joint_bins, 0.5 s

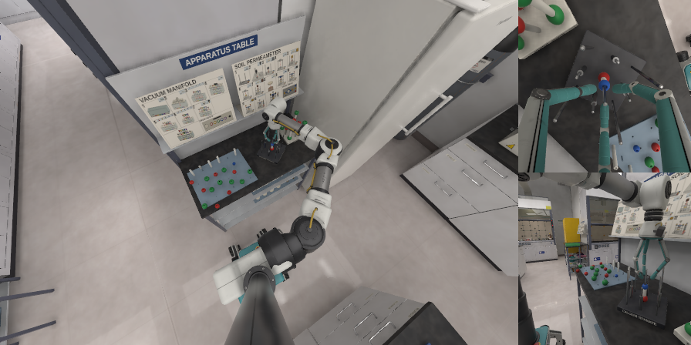R joints 83 54 -86 77 88 -86 -99, 638 -442 144, -1 3 -100, -54 84 3, 31, tips 0 -22 199, 19 10 199, -19 11 200. Torso joints 457. Base. Camera 36 -39 1111, 39 -19 -90, -45 -89 0

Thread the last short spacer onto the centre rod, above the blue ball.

150 120 129 142 138 109 165 47 128 128 128 128 128 128 128 128 128 125 128 128 128
